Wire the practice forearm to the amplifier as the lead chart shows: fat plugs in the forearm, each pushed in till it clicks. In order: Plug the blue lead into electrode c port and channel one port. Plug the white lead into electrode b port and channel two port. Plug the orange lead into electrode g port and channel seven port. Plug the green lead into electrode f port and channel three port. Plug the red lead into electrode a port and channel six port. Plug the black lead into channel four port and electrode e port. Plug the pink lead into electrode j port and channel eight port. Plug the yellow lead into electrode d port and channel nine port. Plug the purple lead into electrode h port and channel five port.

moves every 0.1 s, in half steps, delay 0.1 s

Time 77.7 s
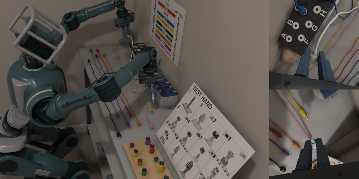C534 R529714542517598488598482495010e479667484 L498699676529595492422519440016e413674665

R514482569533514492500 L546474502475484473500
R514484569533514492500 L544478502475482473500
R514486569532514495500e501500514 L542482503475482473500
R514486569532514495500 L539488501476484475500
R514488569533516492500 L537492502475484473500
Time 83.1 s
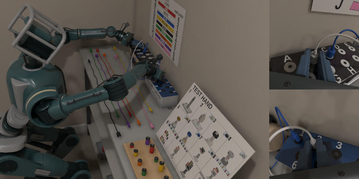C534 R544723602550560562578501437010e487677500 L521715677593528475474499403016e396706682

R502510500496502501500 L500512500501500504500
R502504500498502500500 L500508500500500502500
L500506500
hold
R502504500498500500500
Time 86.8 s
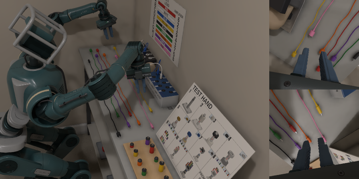C534 R515711540519596480598482507017e474662481 L466710687516598511418520446023e387681680

R492534459468484505500 L476540510527512527500
R492540459466486506500 L478544509525514527500
R495544462466486506500 L480550511525514527500
R499552467466484506500 L484556512525514527500
R502558473468484505500 L488560511524512525500
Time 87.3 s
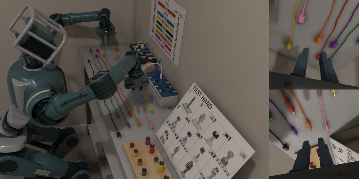C534 R513720530518589458597491523017e476663483 L460720690497595531409510460023e389682679

R504558481472486504500 L494562510521512522500
R506550490480490503500 L499556506516510517500e520506497
R503530497490494500500 L500532502509504510500
L502512500503502503500
L500500500
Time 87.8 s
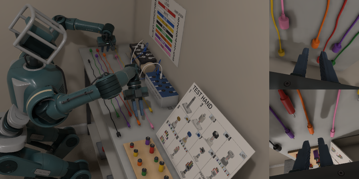C534 R514733525521579442594500534017e480667488 L459734692484587547405500469023e393684679

hold
hold
hold
R499524496500506500500 L499522502500496500500
R499544494500512500500e511514510 L497544505
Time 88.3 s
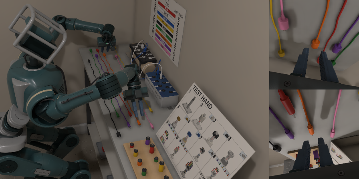C534 R514734525521579442594500533017e480667489 L459735692484587547405500469023e393685679

R499546496 L497546505
R500530500 L499532502500498500500
R500518500 L500518500
R500512500 L500512500
R500506500 L500506500
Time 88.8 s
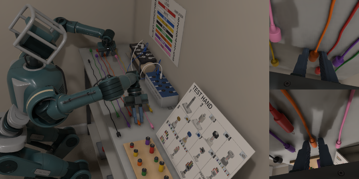C534 R514742524518579441596500529017e482670490 L458743692483587547406500467023e394687680

hold
R500504500500500502483 L500506500500500500477
hold
R500504502500500500500
R502504501
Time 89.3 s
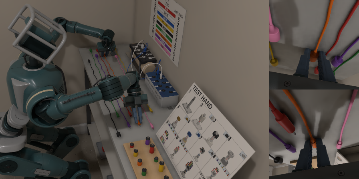C534 R513742524518579441596500529010e482670490 L458743692483586548406500467017e394688680

R502500501 L502502500
R503480505502500500500 L505478497
R503456514506502499500 L512446491498500499500
R502434524516508496500 L523414484494496491500
R506428534526512496500 L534404480489492486500
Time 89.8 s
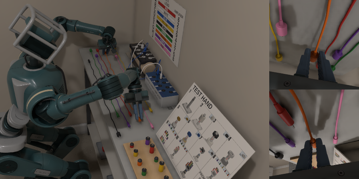C534 R514734527518581444596498527010e481667489 L461733691485588545406502466016e395684678

R510434543532514495500 L547404475481488482500
R512446544532516495500 L557408472479486478500e532462472
R513454546531516493500 L563416471478484474500
R515460546533514492500 L564426473475484473500
R515466548534514494500e494492499 L562438475475484473500
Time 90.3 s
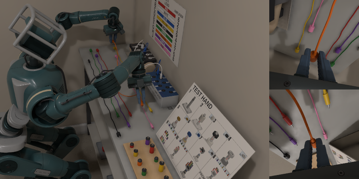C534 R517721538516592465598488513010e478665488 L474711684497596529412511454016e402677673

R516470550532516495500 L562446475475484473500
R516472550531516493500 L558454476475484473500
R516476550533514492500 L557460479475484473500
R517478547534514494500 L555468479477484472500
R517480547532516495500 L551472480477484472500
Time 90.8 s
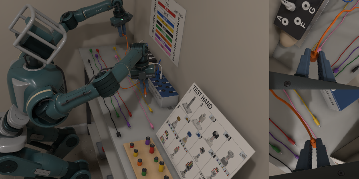C534 R521714551519598491598481495010e478664488 L490698678518598508424519438016e410674667

R518484549532516495500 L549476482475482473500
R518484549533514492500 L548480485475482473500
R518488549534514494500 L546488485475484473500
R518490549532514495500 L540490487475484473500
R518492551532516495500 L538494487475484473500
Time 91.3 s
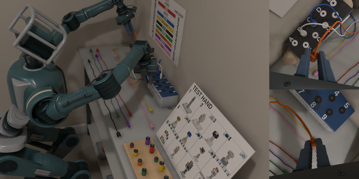C534 R525710563524596516595480475010e479665487 L502693674541591491440520423016e413676666

R518492549533516492500 L536498488475484473500
R518494549533516492500 L534502488475484473500
R520498549532514495500 L532506488473484473500
R520500549532514495500 L531512491473484473500
R519504547533514492500e504506499 L527516492475482473500
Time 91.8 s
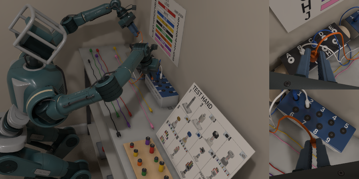C534 R530709577533586539589485457010e480668487 L511694670564575480457513411016e409682672

R519508547533516492500 L523522493475482473500
R523510546532516495500 L521528493475484473500e463536527
R523518548532516495500 L518544496478486476500
R521522544531514493500 L514558497483488481500
R517528537525512494500 L510562498491494488500
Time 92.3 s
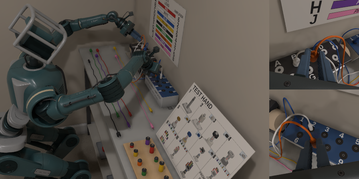C534 R536712589545570556581495442010e482670488 L517702669581554478473502404016e401692679

R515530527519508495500 L504556499
R508520517 L500542500
R501508506504502499500 L500530500
R500498500 L500516500
L500512500
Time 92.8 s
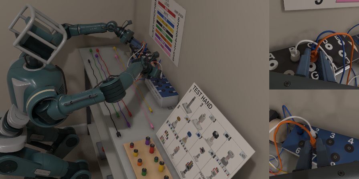C534 R538716594550561561578500437010e484672491 L518713668584549478474501403016e398699681

L500512500499500504500
hold
hold
R500510502 L498504500499500504500
R499518502502500500500 L495498503497500507500
R498518500 L487496505
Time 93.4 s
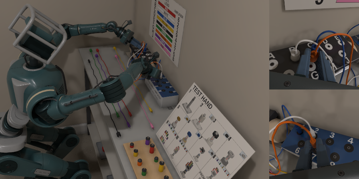C534 R538718594550561561578500437010e484672491 L518713669584549477474500403016e397699681

R500510500 L482494504
R500508500 L486498503
R500512500 L493502504
R500520500 L498508500
R500526500 L500510498
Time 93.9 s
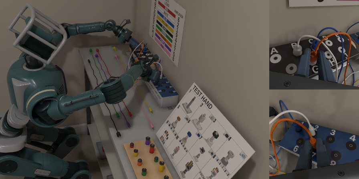C534 R538721594550561562578500437010e484674491 L515713670583551477474499403016e395699682

R500530500497500505500 L500516500
R502534500496500507500 L502522500
R502538501494500508500 L502528500499502504500
R502542501492500508500 L502536500498502509500
R500536500 L504542499499500513500
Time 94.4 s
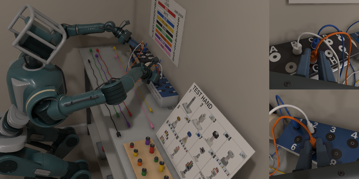C534 R538724594549561562578501437010e485675491 L514714670584549477474499403016e395700682

R500534498 L506548499499500513500
R500524498497500503500 L504540499498500511500
R500514500497500503500e497496503 L502538500
R500508500499500502500e497492503 L502528500500502508500
R500504500498500500500e498494500 L502518500501502504500
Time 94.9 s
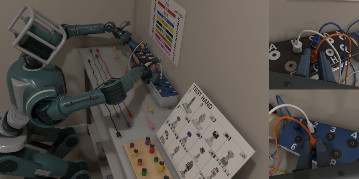C534 R538724594550561562578500437010e485675491 L514715670583550477475498403016e395700682

R500502500 L502510500
L502506500500500502500
hold
hold
R500502500500500500510 L502506500500500500510
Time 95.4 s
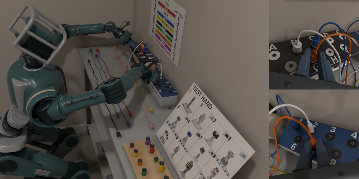C534 R538724594550561562578500437010e485674491 L514715670583551477474498403016e395700682

R500502500500500500507 L502506500500500500507
hold
hold
R500494498 L496494501
R491472490 L484472504
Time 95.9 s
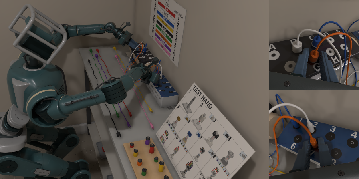C534 R538724594550561562578500437017e485674491 L515716669583551477474498403023e395700682

R479446480 L469446509
R463426465498500500500 L448428514502502501500
R451424456494496501500 L430430516503504505500
R443434450482492504500 L419438521511508512500
R441450448473486506500 L417456523519512520500
